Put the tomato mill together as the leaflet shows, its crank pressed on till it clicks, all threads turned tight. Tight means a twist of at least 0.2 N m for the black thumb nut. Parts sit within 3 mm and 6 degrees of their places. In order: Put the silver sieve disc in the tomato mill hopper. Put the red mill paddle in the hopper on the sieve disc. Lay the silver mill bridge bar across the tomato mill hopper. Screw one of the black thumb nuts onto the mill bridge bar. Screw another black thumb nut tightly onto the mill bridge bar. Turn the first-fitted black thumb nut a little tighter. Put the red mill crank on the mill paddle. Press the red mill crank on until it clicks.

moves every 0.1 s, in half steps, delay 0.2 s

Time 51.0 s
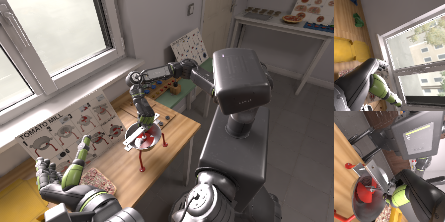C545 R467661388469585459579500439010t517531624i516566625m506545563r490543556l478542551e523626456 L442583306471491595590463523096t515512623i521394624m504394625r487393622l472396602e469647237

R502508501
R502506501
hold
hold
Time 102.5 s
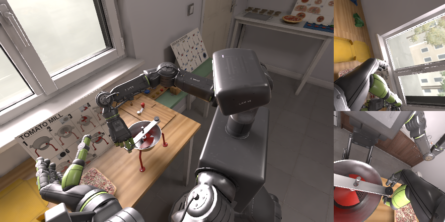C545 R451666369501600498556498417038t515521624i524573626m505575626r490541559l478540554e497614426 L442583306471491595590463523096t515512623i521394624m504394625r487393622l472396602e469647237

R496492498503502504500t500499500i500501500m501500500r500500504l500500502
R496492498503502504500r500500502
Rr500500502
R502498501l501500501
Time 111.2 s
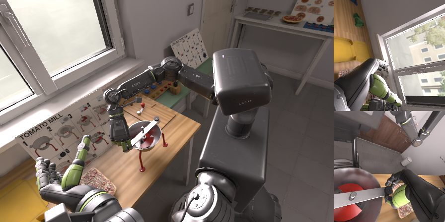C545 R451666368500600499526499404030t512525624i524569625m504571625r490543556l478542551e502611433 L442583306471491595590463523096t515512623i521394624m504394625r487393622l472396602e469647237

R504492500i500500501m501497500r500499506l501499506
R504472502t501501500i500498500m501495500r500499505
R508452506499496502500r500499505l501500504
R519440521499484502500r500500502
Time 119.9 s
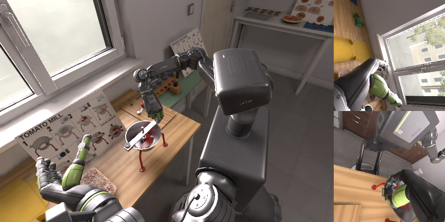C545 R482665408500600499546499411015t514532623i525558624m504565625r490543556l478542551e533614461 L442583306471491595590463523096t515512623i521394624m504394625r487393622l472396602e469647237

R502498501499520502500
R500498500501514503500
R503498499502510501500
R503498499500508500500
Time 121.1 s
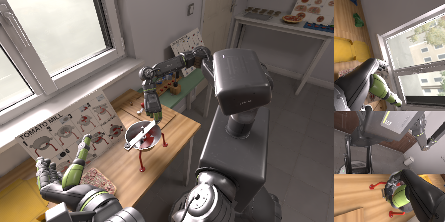C545 R483665408500600499523499403015t511531623i524558625m505565625r490543556l478542551e539614464 L442583306471491595590463523096t515512623i521394624m504394625r487393622l472396602e469647237

Rt513535483i496483492
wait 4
R501498498
Rt515536482
hold
hold
Rt511526489i498488495m500484492
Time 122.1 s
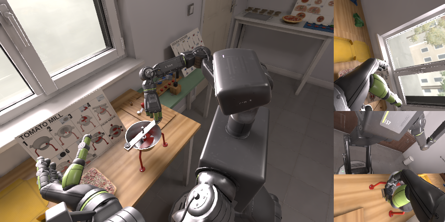C545 R483665407500600499523499403015t511531623i523558625m505565625r490543556l478542551e539614464 L442583306471491595590463523096t515512623i521394624m504394625r487393622l472396602e469647237

Rt503508498i499496499m500495498
Rt500499500i500501500m500501500
Rt500497500i499503500m501504500
Rt501495500i500507500m500505500
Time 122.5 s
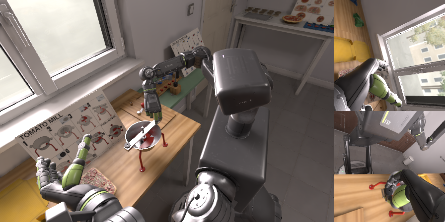C545 R483665407500600499523499403019t511529623i524560625m504566626r490543556l478542551e539614464 L442583306471491595590463523096t515512623i521394624m504394625r487393622l472396602e469647237

Rt503491500i500512500m501510500r500498504l500499501
Rt503493501i500513500m501505500r500499504l501498505
Rt502497501i500507500m501501500r500499507l500498504
R504494502t501500501i500501501m501498500r500499505l501499506
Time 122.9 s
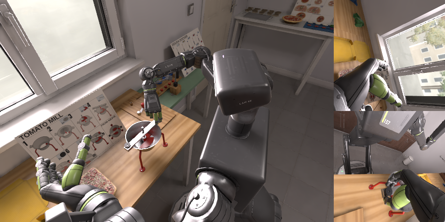C545 R482665407500600499522499403037t513521624i523572625m505574625r490541559l478541553e539614464 L442583306471491595590463523096t515512623i521394624m504394625r487393622l472396602e469647237

R504476502t501501500i500498500r500499505
R499462506502502501500r500500502l501499504
R485466526502506501500r500500502
R470484547500512500500t500499500i500501500m500501500
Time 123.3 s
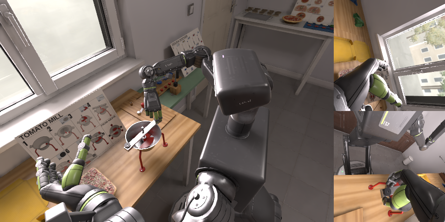C545 R482661408499600500522500402036t515521624i523572625m506572625r490540565l479539559e540612464 L442583306471491595590463523096t515512623i521394624m504394625r487393622l472396602e469647237

R457510568498520499500
R449532580500526500500
R448544581502528501500
R450548578502526501500
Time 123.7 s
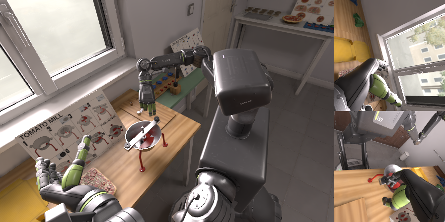C545 R471664424500600500505500400037t515521624i523573625m506573625r490540566l479539560e538614464 L442583306471491595590463523096t515512623i521394624m504394625r487393622l472396602e469647237

R450552578502526501500
R449556575501528503500
R450560573501528503500e466524487
R453562571500528500500
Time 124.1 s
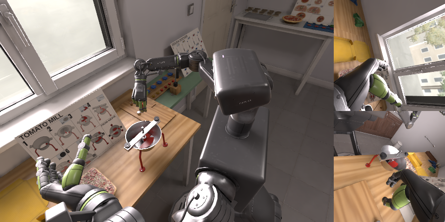C545 R459676440499600500484500401037t515521624i523573625m506573625r490540566l479539560e534620462 L442583306471491595590463524096t515512623i521394624m504394625r487393622l472396602e469647237

R459560564502526501500
R464558554501522503500
R476546535501512503500
R488532519502506501500
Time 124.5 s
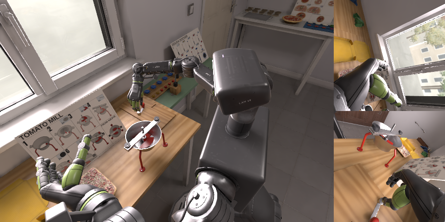C545 R451688453499600500468500405037t515521624i523573625m506573625r490540566l479539560e525627458 L442583306471491595590463524096t515512623i521394624m504394625r487393622l472396602e469647237

R496516507
hold
hold
hold
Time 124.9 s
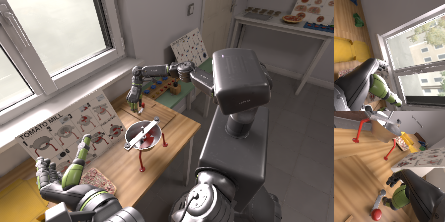C545 R449693455499600501466500406037t515521624i523573625m506573625r490540566l479539560e523630456 L442583306471491595590463523096t515512623i521394624m504394625r487393622l472396602e469647237

R503510499499500502500
R504524500497498501500i500501500m500499500
R504534500t501507499i500498500m500496499r500500499l500500499
R503532499t500504500i500496500m500495500r500500499l500501500
R503524499t500504500m500495500r500499500
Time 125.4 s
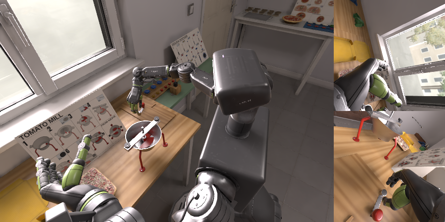C545 R449697455499600499467499406035t515522624i523573625m506572625r490540566l479539560e522633455 L442583306471491595590463523096t515512623i521394624m504394625r487393622l472396602e469647237

R503514499t500502500i500496500m500496500r500500501
Rt500503500i500496500m500495500
Ri500496500m500495500
R503498499t500503500i500496500m500495500
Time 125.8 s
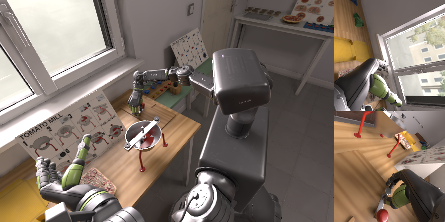C545 R449701455499600500466499406025t515527624i523567625m506565625r490540566l479540560e521635454 L442583306471491595590463523096t515512623i521394624m504394625r487393622l472396602e469647237

Rt500503500i500496500m500495500l500499500
Rt500499500i500496500m500500499
Ri500496500m500501499
Ri500496500
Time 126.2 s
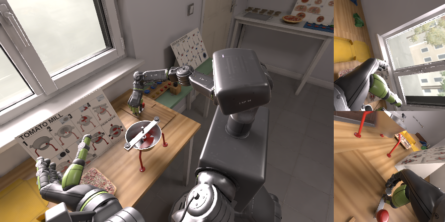C545 R449701455499600500467499406020t515527624i523562625m506562626r490540567l479539560e521635454 L442583306471491595590463523096t515512623i521394624m504394625r487393622l472396602e469647237

Ri500496500
Rt500505500i500499500m500499500r500500499
Rt501512497i499496498m500495498r500500497l501501498
Rt501514497i499496498l501500497
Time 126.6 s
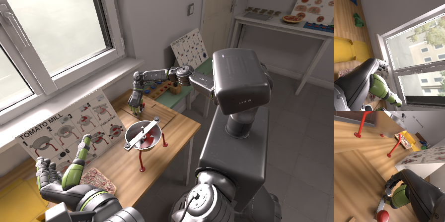C545 R449701455499600500467499406020t515526624i523559626m506563625r490540566l479539560e521635454 L442583306471491595590463523096t515512623i521394624m504394625r487393622l472396602e469647237

Rt501513497i499494498m500494498r500500497l501500497
Rt502516495i499491497m500492497r500500497l501500497
Rt502517495r500500497
Rt502519494i498489496m499490496r500500497l500500498
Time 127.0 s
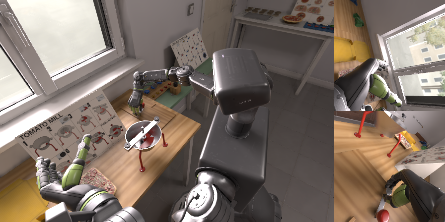C545 R449701455499600500467499406016t515530624i524560625m506562625r490540562l479539556e521635454 L442583306471491595590463523096t515512623i521394624m504394625r487393622l472396602e469647237

Rr500500497l500500498
Rl500500498
Rr500501497l500501498
hold
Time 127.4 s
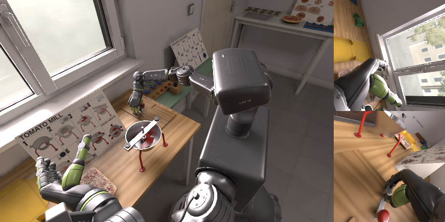C545 R449701455499600500467499406016t515530624i523559625m506562625r490540559l479539554e521635454 L442583306471491595590463523096t515512623i521394624m504394625r487393622l472396602e469647237

R503494499
R504476497t501519494i499490497r499501499l500501499
R504454493500502500500
R508432479500506500500
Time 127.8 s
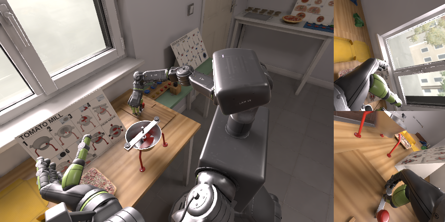C545 R449701455499600500467499406016t515530624i523559625m506561625r490541557l479540552e522634455 L442583306471491595590463523096t515512623i521394624m504394625r487393622l472396602e469647237

R513418462500508500500m500491497r500502499l500501499
R516416445500510500500t502522492m500490496
R517422435500512500500t503525491i497490496m500488495
R518428428500512500500t503527490i497488495m500487494
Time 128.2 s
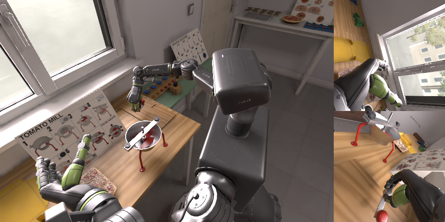C545 R451686449499600500462499407015t515530624i524557625m506561625r490542556l478542551e530624461 L442583306471491595590463523096t515512623i521394624m504394625r487393622l472396602e469647237

R519434422500512500500
R521440419499512502500e524458505
R523444418499512502500
R522446415498512499500
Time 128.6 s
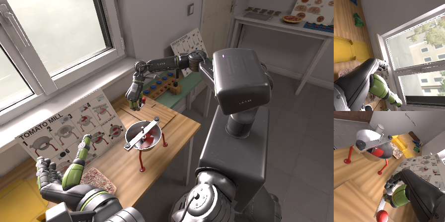C545 R455671433499600500454500411014t515530624i524557625m506561625r490543556l478542551e538615463 L442583306471491595590463523096t515512623i521394624m504394625r487393622l472396602e469647237

R523448413498510499500
R522452411498510499500
R522454411500512500500
R524458411500512500500
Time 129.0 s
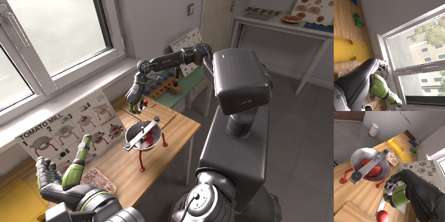C545 R460660414499600500447499415014t515530624i524557625m506561625r490543556l478542551e540607462 L442583306471491595590463523096t515512623i521394624m504394625r487393622l472396602e469647236

R524464411497512501500
R522474421497510501500
R519486436500506500500
R512500459
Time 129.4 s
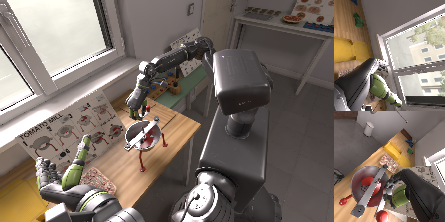C545 R465652394499600499439499420014t515530624i524557625m506561625r490543556l478542551e538598459 L442583306471491595590463523096t515512623i521394624m504394625r487393622l472396602e469647236

R508510479t504527489
R505508494
R504502500
hold
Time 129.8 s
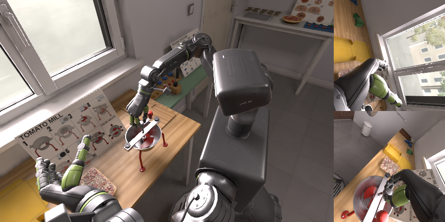C545 R467652386499600500438499422014t515530624i524557625m506562625r490543556l478542551e536595457 L442583306471491595590463523096t515512623i521394624m504394625r487393622l472396602e469647237

hold
hold
R502500501504500496500
R504500502510502494500
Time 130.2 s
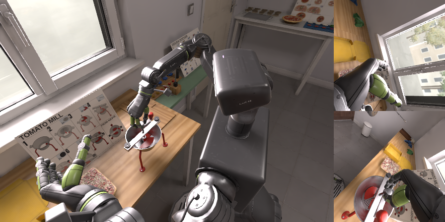C545 R467653386499600500438499421014t515531624i524557625m506562625r490543556l478542551e536596457 L442583306471491595590463523096t515512623i521394624m504394625r487393622l472396602e469647236

R504504500
R503508499503500499500
R502510501e496496496
R504508502
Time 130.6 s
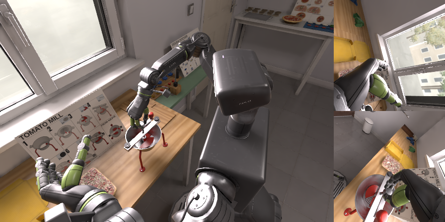C545 R467654386502600504438505422014t515531624i524557625m506562625r490543556l478542551e534594455 L442583306471491595590463523096t515512623i521394624m504394625r487393622l472396602e469647236

R504506502
R502506501500500500500
R502506501
R502506501
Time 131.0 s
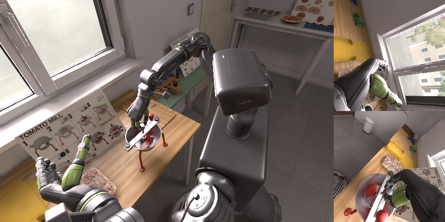C545 R467656386502600504438505422014t515531624i524557625m506562625r490543556l478542551e534594455 L442583306471491595590463523096t515512623i521394624m504394625r487393622l472396602e469647236

R504506502
R504506502
hold
R502500501
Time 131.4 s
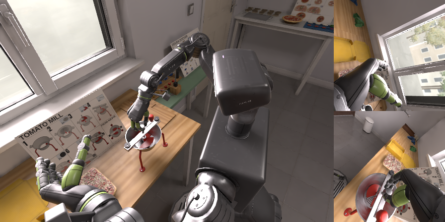C545 R467658386502600504438505422014t515531624i524557625m506562625r490543556l478542551e533594455 L442583306471491595590463523096t515512623i521394624m504394625r487393622l472396602e469647236

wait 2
Rt502514496i498494498m500493497
Rt500501500i500499500m500499500
Rt500498500i500502500m500502500
Rt500497500i500504500m500504500
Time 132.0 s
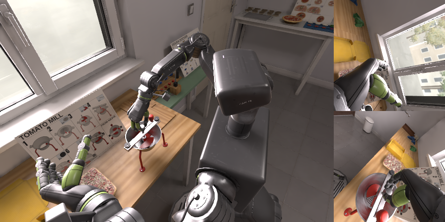C545 R467658386503600504438505422015t515530624i524558625m506562625r490543556l478542551e533594455 L442583306471491595590463523096t515512623i521394624m504394625r487393622l472396602e469647237

Rt500493500i500512500m500508500r500499502l500499501
Rt500493500i500512500m500507500r500497503l501497503
Rt500497500i500507500m500504500r500499505l500499504
Ri499502500r500499503l500499503
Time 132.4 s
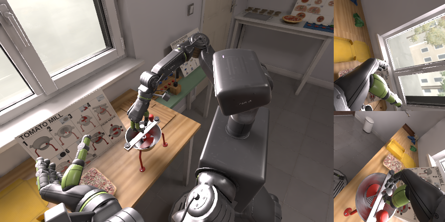C545 R467658386503600504438505422028t515524624i524566625m506568625r490542557l478541551e533594455 L442583306471491595590463523096t515512623i521394624m504394625r487393622l472396602e469647237

R504494502497500501500r500500502l501499505
R503486504491500504500t500501500r500500502
R504480506491500504500t500505500i500496500m500495500r500499505l501500504
R504476511
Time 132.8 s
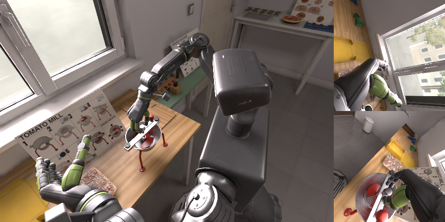C545 R467657386501600501438502422033t515523624i524570625m506571625r490541562l479539558e534595456 L442583306471491595590463523096t515512623i521394624m504394625r487393622l472396602e469647236

R503480517t500504500i500496500m500495500
R504488522t500504500i500496500m500495500
R504496522i500496500
R504502515t500499500i500501500m500499500
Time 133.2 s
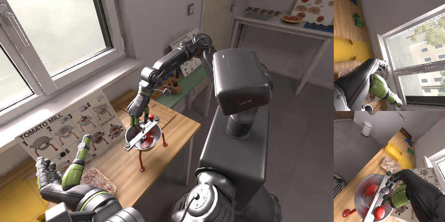C545 R467653390500600500438500422022t515528624i524565625m506564625r490540566l479539560e537596458 L442583306471491595590463523096t515512623i521394624m504394625r487393622l472396602e469647236

R501508507t500507498i500497499m500497498r500500499l500500499
R501512503t500502500i500499500m499500500r500500501l500499500
R504514502t501508498i499496499m500496499r500501499l500500499
R505522503t502516495i499492498m500492497r500500497l500500498
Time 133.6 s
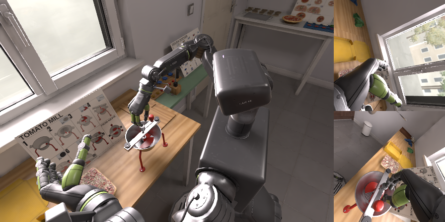C545 R467654392500600499438500422015t515532623i524563625m506561624r490540565l479539559e538597459 L442583306471491595590463523096t515512623i521394624m504394625r487393622l472396602e469647236

R505528503t502523491i498489497m500488495l501500497
R506532505t501516494i499491498m499493497r500500497l501501497
R509534509t498485506i501505503m500509504r500500502l500500502
Rt498483506i501507504m500509504r500500502
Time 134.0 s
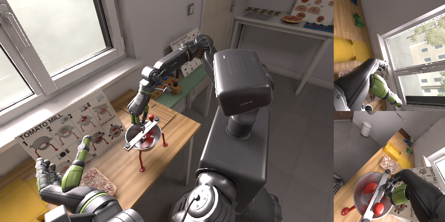C545 R466655390499600498437498422000t517548619i523557623m506553621r490540563l479539557e538598459 L442583305471491595590463523096t515512623i521394624m504394625r487393622l472396602e469647236

Ri501508504l500500502
Ri502508504r500500502l500500501
Ri502508503
R505526507504498497500i502509503
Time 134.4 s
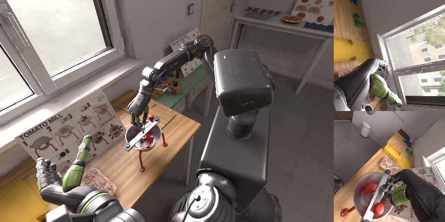C545 R466655391498600497437497422013t515532624i523559624m506562625r490540564l479539559e538598459 L443583305471491595590463523096t515512623i521394624m504394625r487393622l472396602e469647236

R504512502501500498500
R503502499t500491500i501519502m500509500
R502494496i501521502
R503492490i500519501m500507500
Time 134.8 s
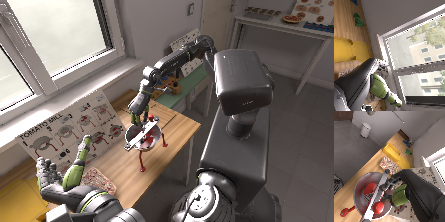C545 R466654391498600496437496422016t515531625i524562625m506562625r490540566l478539559e539598459 L442583306471491595590463523096t515512623i521394624m504394625r487393622l472396602e469647237

R504494482i499503499
R505502480i499493499
R504510487i500491499
R503516495499500502500t500502500i500493499m500498500
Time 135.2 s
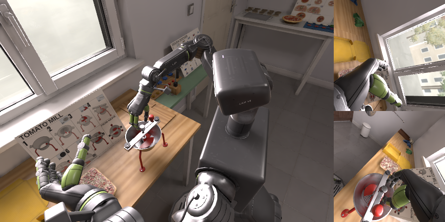C545 R467654388499600498437497422038t515523625i524579626m506571625r490540566l478539559e537597458 L442583306471491595590463523096t515512623i521394624m504394625r487393622l472396602e469647236

R503518499t501503499i500498499
R504514502t501508498i500497499m500496499r500501499l500500499
R504508502t500502500i500499500m500499500r500501500l501500500
Rt500506499i500496500m500497499r500500499l501500499
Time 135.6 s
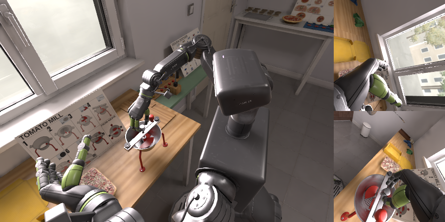C545 R467658387498600497437497422029t515526624i524571625m506569625r490540566l478539559e536598458 L442583306471491595590463523096t515512623i521394624m504394625r487393622l472396602e469647236

R503500499t501511497i499494499m500494498r500500497l501500497
Rt500502500i500496500m500496500r500500501l500500501
Rt500494502i500497501m500502501
hold
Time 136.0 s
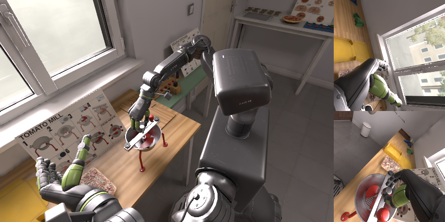C545 R467658387498600497437497422019t516532623i523566624m506565624r490540564l479539557e536598458 L442583306471491595590463523096t515512623i521394624m504394625r487393622l472396602e469647236

Ri500496500
Rt500499500i500494500
hold
Ri500495500
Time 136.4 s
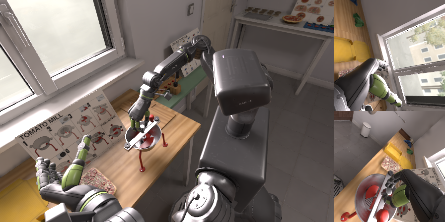C545 R467658387498600497437497422023t515526625i524562625m506568625r490541566l479539560e536598458 L442583306471491595590463523096t515512623i521394624m504394625r487393622l472396602e469647236

Rt500505499i500498499m500498499r500500499l500500499
Rt500509498i499496498m500496499r500500497l500500498
Rl501500497
Rr500500497
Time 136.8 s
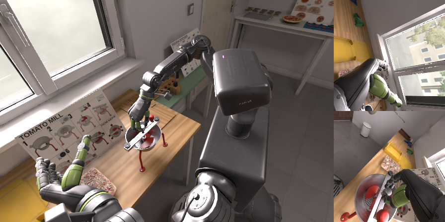C545 R467658387498600497437497422021t515527624i524560626m506567625r490541566l479539559e536598458 L442583306471491595590463523096t515512623i521394624m504394625r487393622l472396602e469647236

Rt501506499i499495499r500500497l501500497
Rt501507499m500499500
R502494501i499494499r499500497l500500498
Rt502509498i499493498m500497499r499500497l500500498
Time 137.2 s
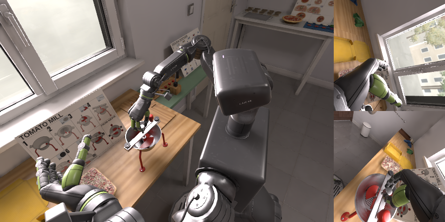C545 R467658387498600497437497422018t515529624i524560626m506564624r491540562l479539555e536598458 L442583306471491595590463523096t515512623i521394624m504394625r487393622l472396602e469647236

R502492501t502510497i499492497l500501498
R504490502t502511497m500496498r500501497l500501498
Rt502512497l500501498
Rt502511497m500497499
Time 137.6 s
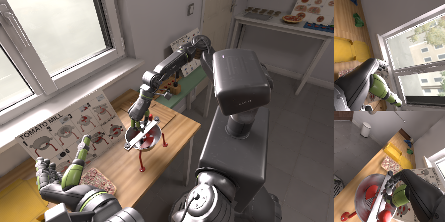C545 R467658387498600497437497422016t515530624i524559625m506563624r490540559l479540553e536598458 L442583306471491595590463523096t515512623i521394624m504394625r487393622l472396602e469647236

Rr500501499l500501499
hold
R503498499e498492495
R502502496500508500500r500501499l500501499e501466485
R503506499500514500500t502508498i499495498m500498499e504444475
